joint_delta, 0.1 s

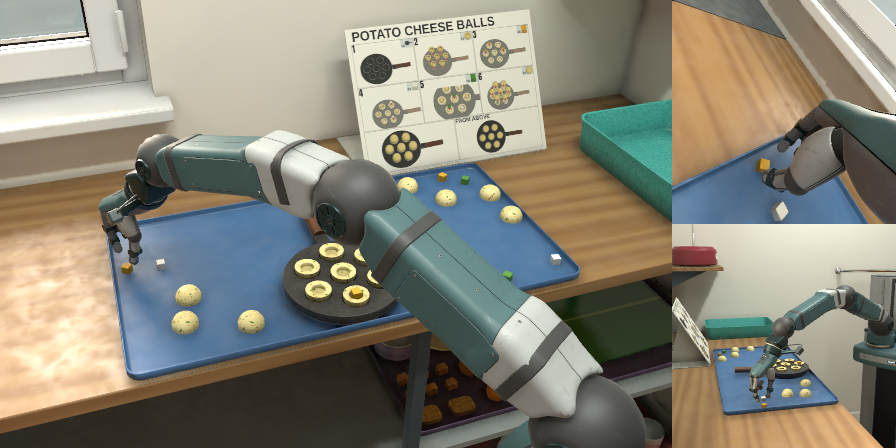R joints 5 57 51 35 4, 827 -51 45, 0 4 -100, 99 -15 0, 16, tips 15 25 125, 16 68 125, 7 44 74. Torso joints 489. Base. Camera -2 562 775, 46 -68 -57, -83 -56 1

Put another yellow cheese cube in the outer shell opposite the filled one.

R498509508483500499t500500500i500500500m500500500 B500500500
